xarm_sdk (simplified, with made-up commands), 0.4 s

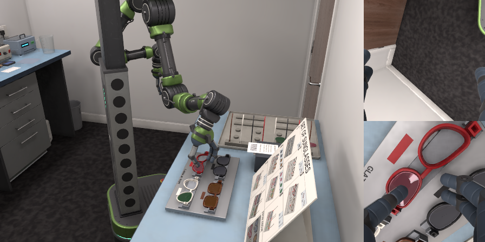R 112 -704 945, 8 1 -100, 97 24 8, 41, tips 0 -29 145, 12 28 147, -12 28 146. L 234 192 919, 51 -16 -84, -82 20 -54, 126, tips 0 75 145, 12 -74 147, -12 -74 147. Base. Camera -292 -1709 1652, 27 85 -44, 95 -31 -2
right.set_servo_cartesian([112.0, -703.7, 944.9, 175.6, 0.4, 104.1])
right.set_gripper_position(274)
right.move_thumb(0.0, -29.4, 145.0)
right.move_index(11.5, 28.2, 146.7)
right.move_middle(-11.5, 28.5, 146.3)
left.set_servo_cartesian([234.4, 192.1, 919.2, -147.6, -1.9, -104.8])
left.set_gripper_position(850)
left.move_thumb(0.0, 75.2, 145.4)
left.move_index(11.5, -74.1, 146.5)
left.move_middle(-11.5, -74.1, 146.5)
base.move(0.0, 0.0, 0.0)

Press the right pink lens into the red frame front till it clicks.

right.set_servo_cartesian([112.9, -701.8, 930.2, 174.9, 0.1, 104.2])
right.move_thumb(0.0, -28.8, 145.3)
right.move_index(11.5, 27.7, 146.8)
right.move_middle(-11.5, 28.0, 146.3)
left.set_servo_cartesian([234.1, 193.0, 919.1, -147.7, -1.9, -104.8])
base.move(0.1, 0.0, 0.0)
